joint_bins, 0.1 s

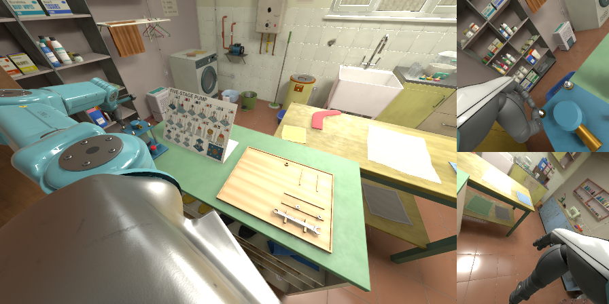R joints 94 102 -82 129 -110 69 -135, 371 -450 1142, 0 0 -100, 97 -24 0, 96, tips 15 -12 123, 21 106 124, 4 106 125. L joints 91 119 -104 66 64 -56 65, 48 859 1040, 0 0 -100, 25 -97 0, 2, tips 18 -34 107, 19 -57 109, 7 -44 63. Torso joints 399. Base. Head 53 45. Camera 89 65 1459, 43 57 -70, 80 -60 0

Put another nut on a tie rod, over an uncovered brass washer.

128 128 128 128 128 128 128 255 128 128 128 128 128 128 128 128 128 128 127 127 127 128 129 129 0 128 128 128 128 128 128 128 128 128 128 128 128 128 128 128
